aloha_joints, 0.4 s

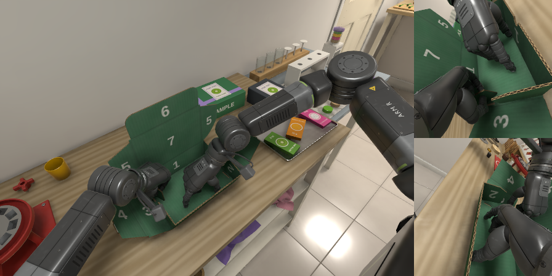R joints 110 30 -114 104 105 -35 -10, 448 -1 21, 0 -1 -100, 23 97 -1, 58, tips 15 -3 124, 15 97 125, 6 44 74, -10 41 66, -21 39 60. L joints 93 41 -89 98 87 -50 -21, 539 88 32, 22 6 -97, -29 96 0, 0, tips 15 -35 107, 19 -49 108, 7 -45 59, -10 -43 56, -22 -42 50. Torso joints 230. Base. Camera 167 178 585, 57 -43 -70, -63 -77 -4
[1.615, 0.714, -1.559, 1.708, 1.522, -0.870, -0.363, 0.00, 0.015, -0.035, 0.107, 0.019, -0.049, 0.108, 0.007, -0.045, 0.059, -0.010, -0.043, 0.056, -0.022, -0.042, 0.050, 1.919, 0.515, -1.981, 1.817, 1.829, -0.615, -0.178, 0.61, 0.015, -0.003, 0.124, 0.015, 0.097, 0.125, 0.006, 0.044, 0.074, -0.010, 0.041, 0.066, -0.021, 0.039, 0.060, 0.230, 0.000, 0.000, 0.000]

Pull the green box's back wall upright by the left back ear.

[1.594, 0.712, -1.563, 1.687, 1.540, -0.863, -0.387, 0.00, 0.020, -0.055, 0.095, 0.024, -0.035, 0.096, 0.007, -0.045, 0.062, -0.010, -0.043, 0.056, -0.022, -0.042, 0.050, 2.005, 0.540, -1.879, 1.757, 1.991, -0.772, -0.268, 0.62, 0.016, -0.004, 0.125, 0.015, 0.097, 0.125, 0.006, 0.044, 0.073, -0.010, 0.041, 0.066, -0.022, 0.039, 0.059, 0.230, 0.000, 0.000, 0.000]
